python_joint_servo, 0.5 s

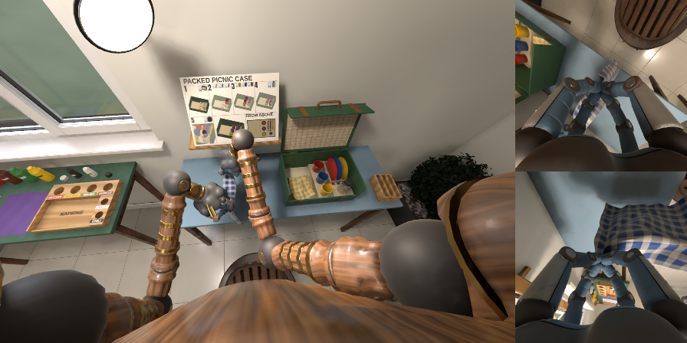R joints -69 22 52 110 -2 -107 -116, 601 81 271, 19 33 -93, -68 73 11, 5, tips 0 -13 175, 11 1 173, 2 11 173, -8 -2 172. L joints -58 -14 46 138 38 -115 16, 399 94 272, 1 -41 -91, -95 28 -14, 2, tips 0 11 174, 11 -1 175, 2 -11 174, -9 1 173. Torso joints 555. Base. Camera 103 -7 1005, 53 -7 -84, -13 -99 0
right.servo_j([-1.196, 0.378, 0.902, 1.923, -0.035, -1.869, -2.026])
right.gripper.move(0.005)
right.move_thumb(0.000, -0.013, 0.175)
right.move_index(0.011, 0.001, 0.173)
right.move_middle(0.002, 0.011, 0.173)
right.move_ring(-0.008, -0.002, 0.172)
left.servo_j([-1.016, -0.252, 0.801, 2.411, 0.662, -2.011, 0.280])
left.gripper.move(0.002)
left.move_thumb(0.000, 0.011, 0.174)
left.move_index(0.011, -0.001, 0.175)
left.move_middle(0.002, -0.011, 0.174)
left.move_ring(-0.009, 0.001, 0.173)
torso.move(0.555)
base.move(0.000, 0.000, 0.000)

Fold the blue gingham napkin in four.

right.servo_j([-1.175, 0.382, 0.905, 1.990, -0.006, -1.911, -2.072])
right.gripper.move(0.000)
right.move_thumb(0.000, 0.009, 0.160)
right.move_index(-0.019, 0.000, 0.149)
right.move_middle(0.000, -0.018, 0.150)
right.move_ring(0.018, 0.000, 0.151)
left.servo_j([-1.429, -0.295, 1.125, 2.442, 0.759, -2.007, 0.362])
left.gripper.move(0.000)
left.move_thumb(0.000, -0.010, 0.158)
left.move_index(-0.023, 0.000, 0.147)
left.move_middle(0.000, 0.021, 0.148)
left.move_ring(0.022, 0.000, 0.148)
